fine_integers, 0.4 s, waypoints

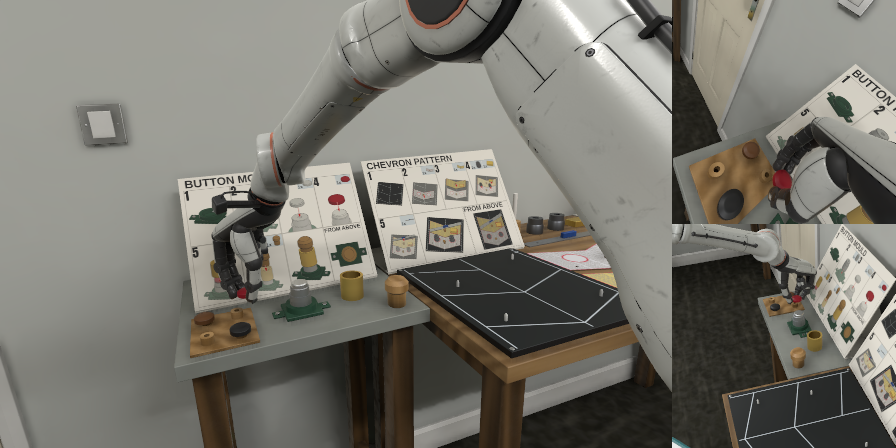R 801 -15 62, 0 0 -100, 99 17 0, 27, tips 22 39 176, 34 84 178, 9 91 178, -14 58 87, -30 57 78. Camera 117 244 373, 78 -57 -26, -60 -80 -6
80117,-1542,6156,20210,24025,-8,2738,2169,3865,17627,3394,8376,17794,916,9090,17809,-1360,5752,8669,-2961,5694,7806

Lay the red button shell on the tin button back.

76259,-8991,9346,20233,24054,-132,1251,2240,5010,17351,3267,7775,17616,904,8375,17573,-1415,5872,8091,-2997,5849,7359
